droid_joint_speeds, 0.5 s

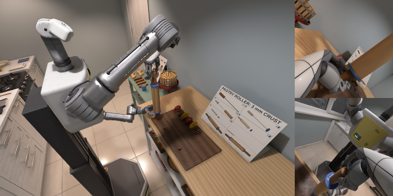R joints 118 23 -116 72 -24 96 34, 499 45 1289, 0 -1 -100, -96 -28 0, 22, tips 16 32 134, 26 70 136, 7 70 135, -11 44 65. L joints -11 6 -23 82 -35 26 123, 501 51 926, 31 -95 1, -95 -31 -2, 25, tips 15 -27 134, 24 -68 135, 6 -68 134, -11 -68 132. Torso joints 907. Base. Camera 165 -694 1752, 27 73 -63, 90 -42 -10

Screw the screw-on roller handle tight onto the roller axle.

[0.04, 0.46, -0.15, 0.60, 0.50, -1.12, 1.26, 0.94, 0.000, 0.000, 0.000, 0.001, 0.000, -0.002, 0.000, 0.000, 0.000, 0.000, 0.002, -0.006, 0.00, 0.00, 0.00, -0.01, 0.00, 0.00, 0.00, 0.90, 0.000, 0.000, 0.000, 0.001, -0.002, 0.002, 0.000, 0.000, 0.000, 0.000, 0.000, 0.000, 0.002, 0.000, 0.000, 0.000]
